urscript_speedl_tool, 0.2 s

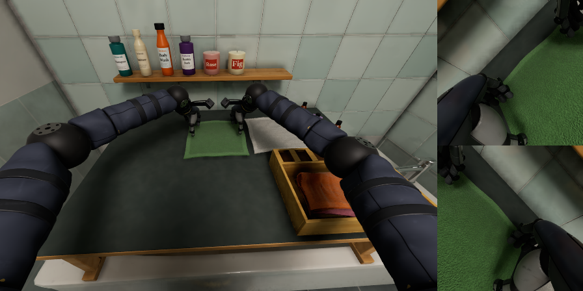R 82 413 624, 0 100 3, -27 -3 96, 63, tips 15 8 125, 21 85 125, 4 85 126, -13 86 121, -28 88 109. L -105 414 610, -1 100 2, -13 2 -99, 63, tips 15 -8 124, 21 -85 125, 4 -86 125, -13 -86 122, -27 -85 110. Base. Head 0 40. Camera 460, 0 64 76, 100 0 0

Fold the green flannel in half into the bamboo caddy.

speedl(in_tool([-0.001, -0.004, 0.031, 0.00, 0.00, 0.05]), a=5) # right
rq_move(90) # right
set_thumb([0.000, 0.000, 0.000]) # right
set_index([0.000, 0.000, 0.000]) # right
set_middle([0.000, 0.000, 0.000]) # right
set_ring([0.000, 0.000, 0.000]) # right
set_little([0.000, 0.000, 0.000]) # right
speedl(in_tool([-0.001, -0.005, 0.030, 0.00, 0.00, 0.02]), a=5) # left
rq_move(89) # left
set_thumb([0.000, 0.000, 0.000]) # left
set_index([0.000, 0.000, 0.000]) # left
set_middle([0.000, 0.000, 0.000]) # left
set_ring([0.000, 0.000, 0.000]) # left
set_little([0.000, 0.000, 0.000]) # left
set_base([0.000, 0.000, 0.00])
set_head([0.00, 0.00])
